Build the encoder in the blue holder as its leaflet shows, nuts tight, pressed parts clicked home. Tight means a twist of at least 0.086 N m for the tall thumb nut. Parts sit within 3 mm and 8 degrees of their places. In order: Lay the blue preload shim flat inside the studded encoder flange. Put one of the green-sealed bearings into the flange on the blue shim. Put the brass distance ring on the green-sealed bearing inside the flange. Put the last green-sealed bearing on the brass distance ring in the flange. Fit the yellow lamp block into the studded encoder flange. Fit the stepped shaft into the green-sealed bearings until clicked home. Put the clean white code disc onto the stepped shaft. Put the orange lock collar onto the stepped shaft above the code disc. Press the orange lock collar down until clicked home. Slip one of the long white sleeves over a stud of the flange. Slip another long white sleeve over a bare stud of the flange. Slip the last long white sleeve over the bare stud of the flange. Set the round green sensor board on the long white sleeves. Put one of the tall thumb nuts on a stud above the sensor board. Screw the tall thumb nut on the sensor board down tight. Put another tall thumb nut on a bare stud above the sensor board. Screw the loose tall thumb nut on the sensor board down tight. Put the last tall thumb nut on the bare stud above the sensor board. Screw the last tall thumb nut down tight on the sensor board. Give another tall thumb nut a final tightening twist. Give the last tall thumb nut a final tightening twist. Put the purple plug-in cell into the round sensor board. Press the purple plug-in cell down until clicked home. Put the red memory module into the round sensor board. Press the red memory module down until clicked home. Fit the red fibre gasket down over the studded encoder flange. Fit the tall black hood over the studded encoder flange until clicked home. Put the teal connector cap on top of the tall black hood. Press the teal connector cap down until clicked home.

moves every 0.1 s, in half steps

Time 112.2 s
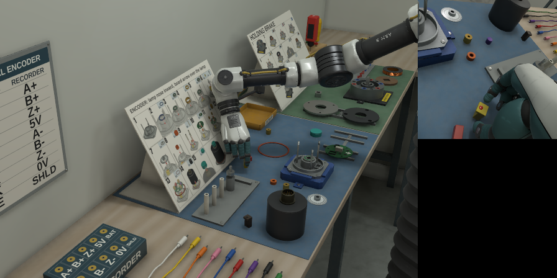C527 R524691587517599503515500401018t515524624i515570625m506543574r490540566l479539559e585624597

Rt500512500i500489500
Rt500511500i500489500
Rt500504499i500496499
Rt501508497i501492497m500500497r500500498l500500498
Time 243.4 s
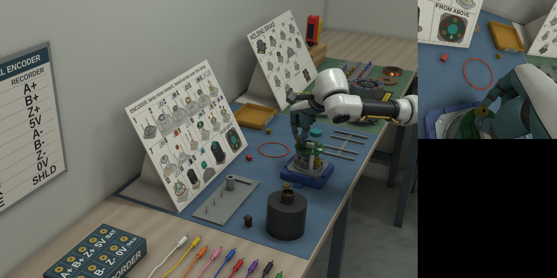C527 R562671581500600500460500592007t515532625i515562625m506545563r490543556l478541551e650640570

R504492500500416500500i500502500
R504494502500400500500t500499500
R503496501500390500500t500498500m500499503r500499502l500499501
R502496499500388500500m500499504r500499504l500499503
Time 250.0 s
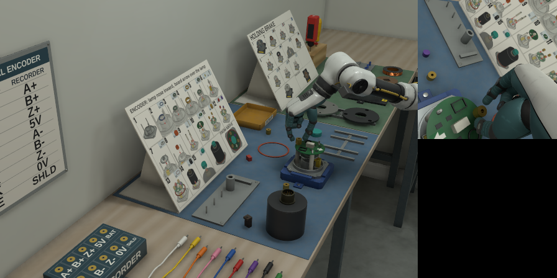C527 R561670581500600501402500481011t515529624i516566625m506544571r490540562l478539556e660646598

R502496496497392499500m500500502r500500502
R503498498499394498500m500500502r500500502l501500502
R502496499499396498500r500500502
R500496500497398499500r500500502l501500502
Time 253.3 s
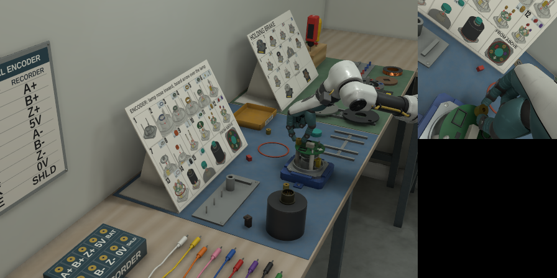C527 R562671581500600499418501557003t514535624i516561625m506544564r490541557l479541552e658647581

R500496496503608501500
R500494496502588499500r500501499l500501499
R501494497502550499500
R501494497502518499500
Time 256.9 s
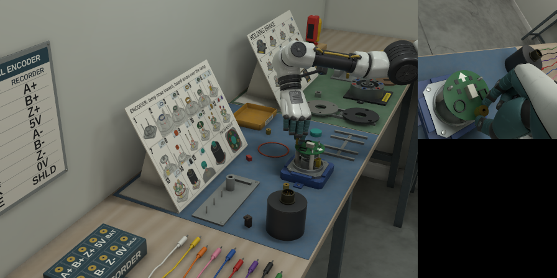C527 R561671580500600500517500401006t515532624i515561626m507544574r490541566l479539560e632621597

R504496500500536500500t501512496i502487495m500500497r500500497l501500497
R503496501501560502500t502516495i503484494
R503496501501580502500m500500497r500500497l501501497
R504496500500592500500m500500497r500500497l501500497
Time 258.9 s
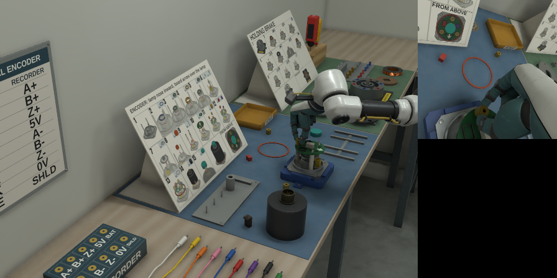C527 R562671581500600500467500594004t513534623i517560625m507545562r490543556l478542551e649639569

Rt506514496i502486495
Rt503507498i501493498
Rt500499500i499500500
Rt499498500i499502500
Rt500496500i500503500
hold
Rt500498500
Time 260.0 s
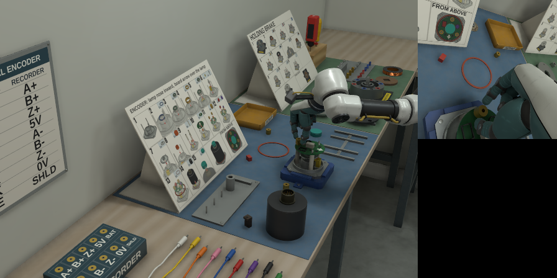C527 R562670581500600500466500594012t514528624i516566625m507543569r490541560l478540555e648639569

R500458507500494500500t501499500i499501500m499499504l500500502
R498462520500486500500r500499505l500500502
R493480542500474500500r500500502l501499502
R487500567500462500500m500501502r500500502l501499503
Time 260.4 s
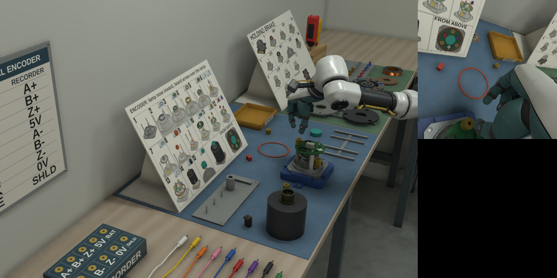C527 R561664585500600500457500590012t515527624i515567625m506542572r490540565l478539557e648639574

R483518592500448500500
R478530614501434502500m500501502
R473538626500424500500
R472542631500420500500
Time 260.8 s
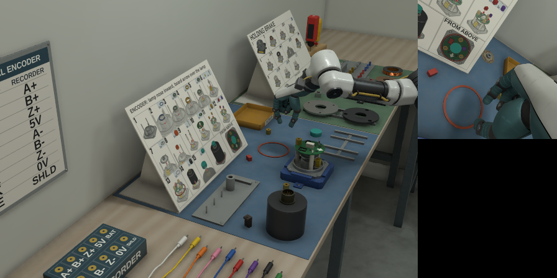C527 R555672610501600500418501557013t515528624i515567625m506543574r490540566l479539559e653641599

R472540627498422501500
R475538618498428501500
R478530602499438503500
R483526588499450503500
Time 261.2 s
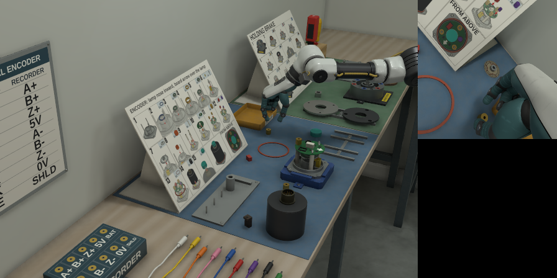C527 R549680634501600500401501512013t515528624i515567625m506543574r490540566l479539559e654632621

R488524561499464503500
R494528536499478503500
R498524515501490502500
R502512503501496502500
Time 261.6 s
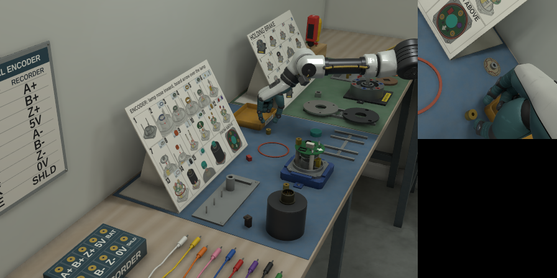C527 R547686641500600500400500498013t515528624i515567625m506543574r490540566l479539559e649627622

R503500498
hold
hold
R503504498t500496500i500503500
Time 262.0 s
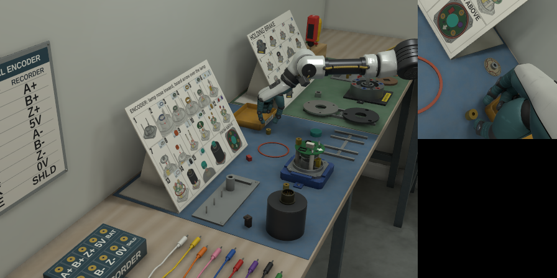C527 R547686641500600500400500497013t515527624i515567625m506543574r490540566l479539559e649627622

R502512496
R502520496
R503524498
R505522497502500499500
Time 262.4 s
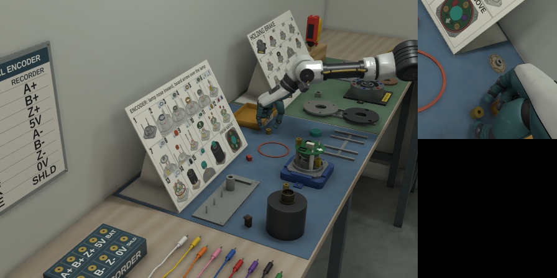C527 R547691641500600500400500497018t515524624i515569625m506543574r490540566l479539559e647627619

R504514495
R503508498500500500500
R503506498
R503500498
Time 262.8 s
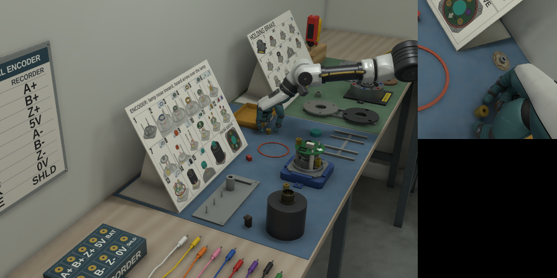C527 R547694641500600500400500497018t515524624i515569625m506543574r490540566l479539559e645627617

hold
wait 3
R506496499
hold
hold
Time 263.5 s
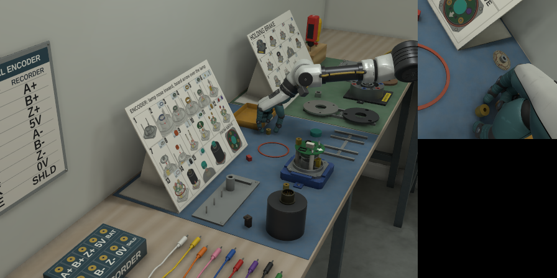C527 R547694641500600500400500497018t515524624i515569625m506543574r490540566l479539559e645627617

hold
Rt500512500i500488500
Rt500505499i500496499
Rt500504500i500496500
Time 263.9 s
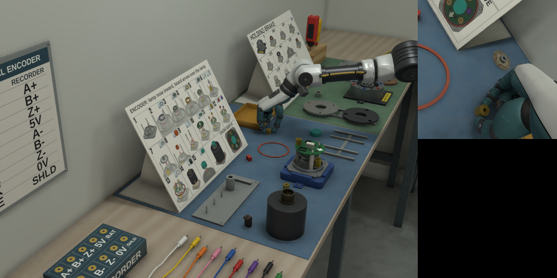C527 R547694641500600500400500497008t515530624i515563625m506544574r490540566l479539559e645627617

Rt500503500i500495500
Rt500502500i500496500
Rt500504500i500495500
Ri501496499
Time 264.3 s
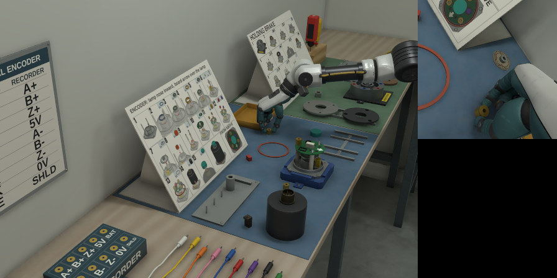C527 R547694641500600500400500497006t515531625i515560626m506544574r490540566l479539559e645627617

Rt501508498i501491497m500500498r500500498l500501499
Rt502513496i503486495m500500497r500500497l501500497
Rt502515495i502486495m500500497l501500497
Ri502486495m500500497r500500497l501501497
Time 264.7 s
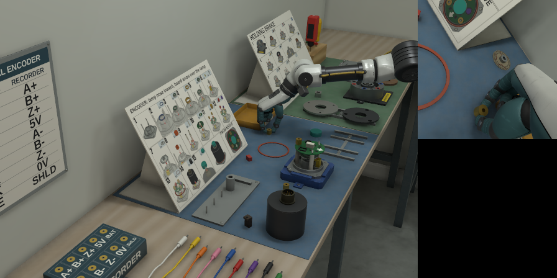C527 R547694641500600500400500497003t515533624i516559625m506544571r490540563l479539556e645627617

Rt501512496i501488496m500500497r500500497l501500498
R505484497t500507498i501492498m500500497l500500498
R505464497t501506498i501493498m500500497r500500497l500500498
R507450489500494500500m500500497
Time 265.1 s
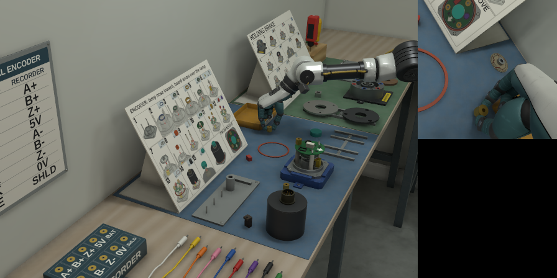C527 R548690641500600500400500497004t515532624i516559626m506544567r490540560l479540554e647627619

R511446475500484500500m500500497r500501498l500501499
R518450452500468500500i501493498l500501499
R523454430500452500500t500508498r500501499
R529454405500436500500t500509498i501491497m500501499r500501499l500501499
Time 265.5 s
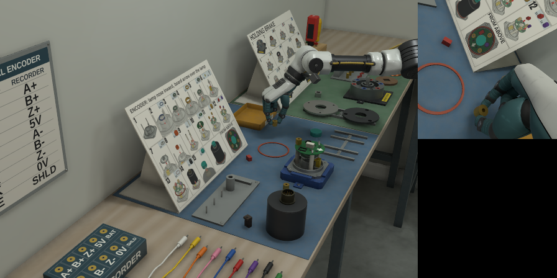C527 R551681630500600501404500471005t515532624i516559626m506544565r490541558l478541553e652628625

R535450388499424498500t501510497i502490496m500501498r500501498l500501499
R538446374499414498500t501512497i502488496l500501499
R540444369497410499500t501513496i502487496r500501498
R539444364497408499500t501515496i502487496
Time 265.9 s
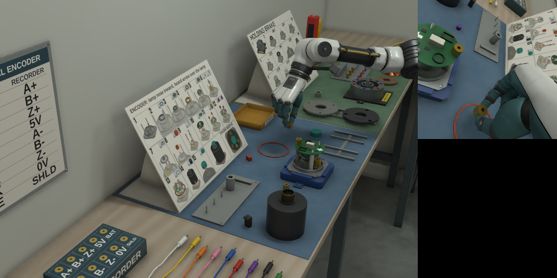C527 R559670604500600501438501421004t515533624i516558626m506545563r490542556l478542551e652628625

R539446367499410498500i502486495m500500499
R538454370499412498500t502514496
R537468375497416499500
R532482390497426499500
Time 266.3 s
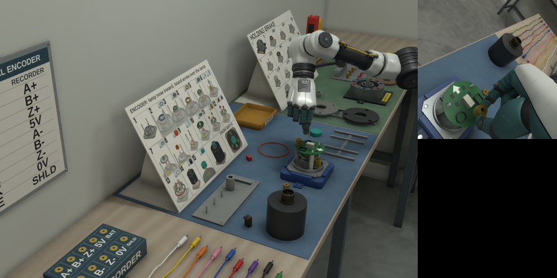C527 R565664581500600501488501401004t515533624i516558626m506545563r490543556l478542551e643629609

R525494415499442498500
R519504442499460498500
R513516467500478500500t502509497i502491497l500500499
R508518486500490500500t501506498i501494498
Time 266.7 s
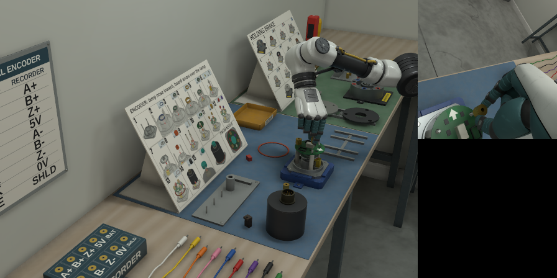C527 R569666568500600500520501402004t515533624i516558626m506545563r490543556l478542551e639629596

Rm500500501r499500501l501500501
Rm500499502
hold
hold
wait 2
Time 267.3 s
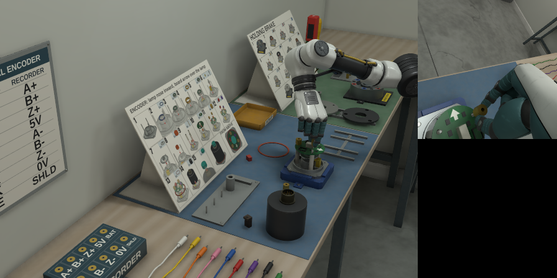C527 R569666568500600500520500402004t515533624i516559626m506544564r490543557l478542552e639629595

R501498497
hold
R502496499
hold
hold
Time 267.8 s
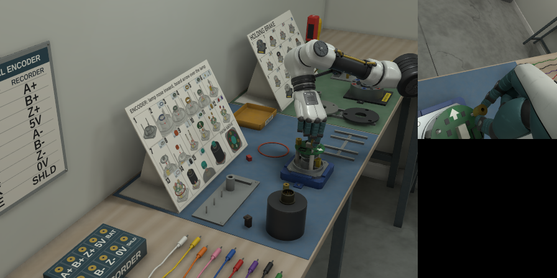C527 R569667568500600500520500402004t515533624i516559626m506544564r490543557l478542552e639629595

R502502499
R501508497497500499500
R501510497
R502506499
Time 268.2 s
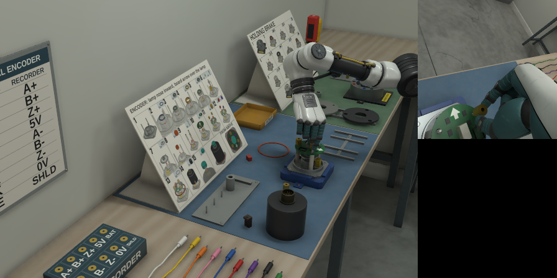C527 R569669568501600499520499402004t515533624i516559626m506544564r490543557l478542552e638629595

R502506499
R503506498
R503506498
R504506500
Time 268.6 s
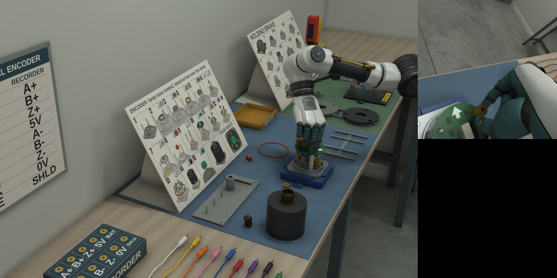C527 R568671568500600499520499402004t515533624i516559626m506544564r490543557l478542552e639629594

R503502501
hold
Rr500500501l500499501
Rm500500501
hold
R504496500i501492497l501500500
R507496500503500501500t501507498m500501499r500500499l501500499
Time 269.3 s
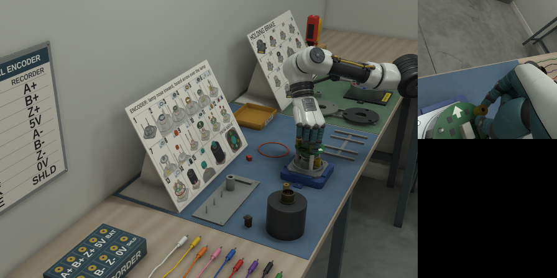C527 R568671568500600499520499402004t515533624i516559626m507544565r490542558l478541553e639630594

R508496502503502501500
R507496500501504502500t502509498i502490497l500501499
R507496500500512500500t503511497i502488496m500500499r500501499l500501499
R507496500500526500500t503512497i502486496
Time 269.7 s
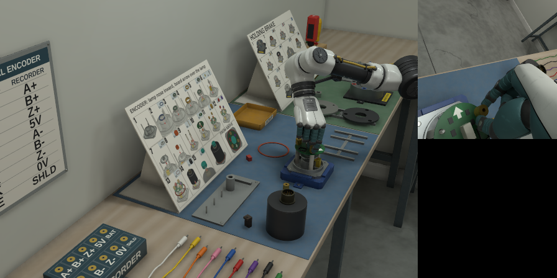C527 R569671568500600500516500401004t514533624i516559625m507545564r490543557l478542552e640631596

R505496501500548500500t503514496i502485495m500500499r500501499
R505496501500572500500t504515495i503483494
R507496500500592500500t504516494i503482493
R507498500500604500500t505515495
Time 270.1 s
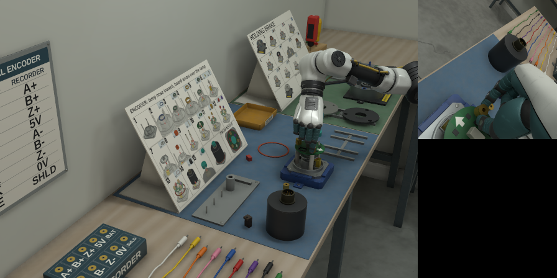C527 R569671568500600500470500405003t513534624i516559626m507545563r490543556l478542551e650638603

R506498499500608500500
R507496496500610500500
R507496496500612500500
R507496496501614502500
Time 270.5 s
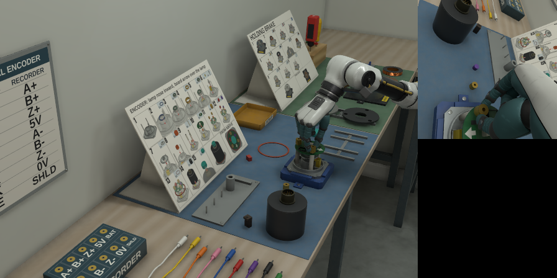C527 R569671569501600500411501454003t514534624i516559626m507545563r490543556l478542551e663648597

R506496494501612502500
R506496494500616500500
R506496494500622500500
R503496493501622502500
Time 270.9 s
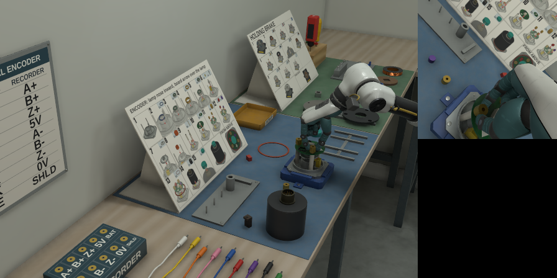C527 R570671569501600499406501533003t515534624i516559626m507545563r490543556l478542551e666651576

R502496492503622501500
R500496493501612502500
R500496493500594500500
R500494496500558500500
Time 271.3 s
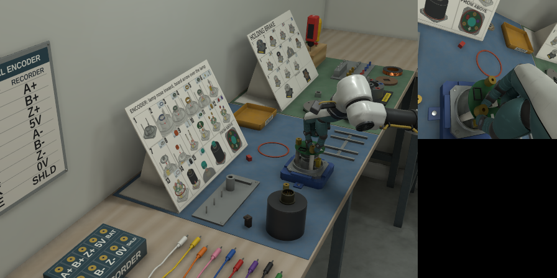C527 R570671568500600500457500590003t514534624i516559626m507545563r490543556l478542551e657643562

hold
hold
hold
R499494494500498500500t503509497i502490497
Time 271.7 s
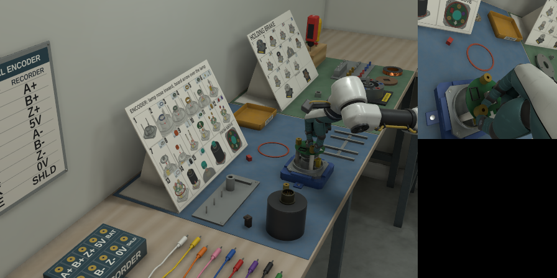C527 R570671568500600500465500594003t514534624i516559626m507545563r490543556l478542551e655642561

R497492495500490500500t500501500i500499500
R497490495498462501500t500498500i500502500
R500488496498432501500t500496500i499503500
R503490498500408500500i500503499
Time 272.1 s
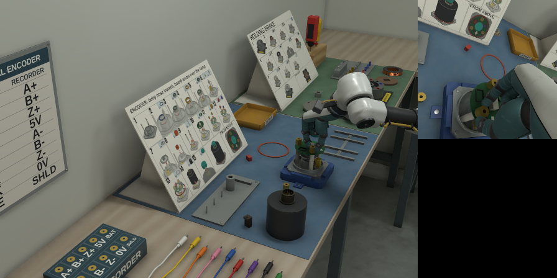C527 R569670568501600500436500577008t514531624i515562626m507545563r490543556l478542551e659645564

R504494500501396502500
R503496501499392503500
R503496501498390501500t501500500i500502500m500498503r500498503l501498502
R500496500500388500500m500499504r500499503l500499503
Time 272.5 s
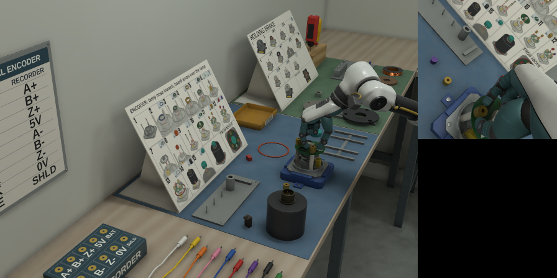C527 R569670568500600500401500510010t514529624i515565625m507544565r490542558l479541552e666651578

R502496499500388500500m500499508r500498506l501498506
R501498497500388500500r500499503
R501496497497388499500m500500503r500500502l500500503
R502496499497388499500t500499500m500500502r500500502l500500502
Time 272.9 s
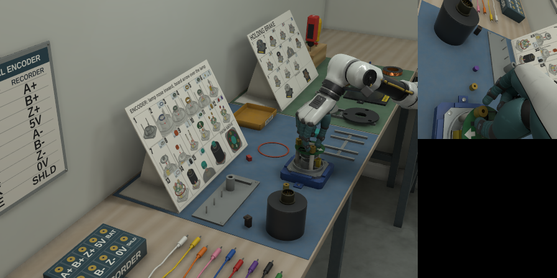C527 R569670568500600501417500444010t515529624i515566625m507543571r490541562l479539557e662647599

R502496499499388498500m500500502l500500502
R502498499499388498500r500500502
R501498497499390498500i500499500m499500502r500500502
R501500497497400499500
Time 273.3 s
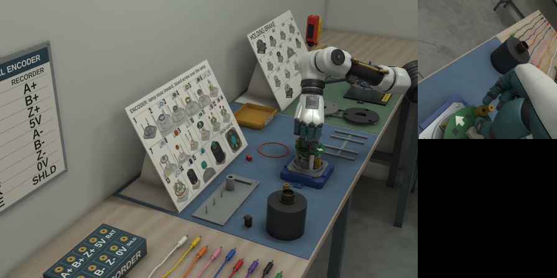C527 R569670568499600501491501400010t515529624i515565625m506543573r490541565l478539559e648637601

R502502499499420498500
R504500500500452500500r500499501
R504496500500482500500
R504496500
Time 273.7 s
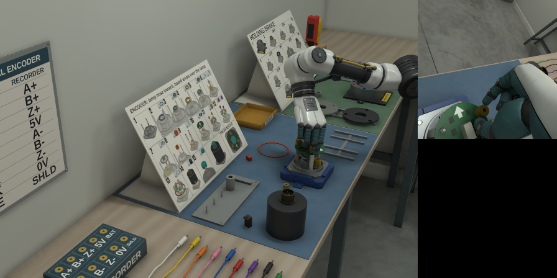C527 R569671568500600500521500402011t515529624i516565625m506543574r490540566l478539559e639630595

hold
hold
Rt500504500i500495500
R503498498500502500500
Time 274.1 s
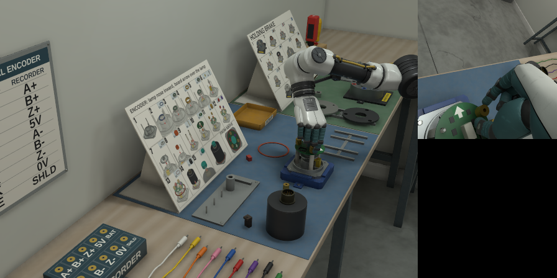C527 R569671568500600500520500402008t515530624i516563626m506543574r490540566l478539559e639630594

R504498500500504500500i500495500
R504496500500508500500t500503500i500496500
R503496501500520500500t501504499i501494498
R503496501500536500500t501510497i502488496m500500497r500500497l501500498
